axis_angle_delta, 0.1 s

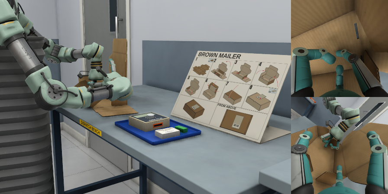R 463 14 937, -5 100 5, 96 3 26, 142, tips 0 -82 146, 71 41 147, -69 39 148. L 455 203 814, 2 -7 -100, -22 97 -7, 11, tips 0 -3 144, 16 -9 108, -17 -9 109. Base. Camera 188 -1342 1125, 32 93 -20, 95 -32 0

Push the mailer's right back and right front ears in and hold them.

right position: -0.6 -0.1 -0.7; rotation: -0.03 -1.00 0.00 1.0; thumb: 0.0 0.0 0.0; index: 0.0 0.0 0.0; middle: -1.2 0.2 -0.5
left position: -0.4 0.5 -1.6; rotation: 0.76 0.64 -0.02 1.5; gripper: 3.4; thumb: 0.0 4.0 1.3; index: 0.0 0.0 0.0; middle: 0.0 0.0 0.0
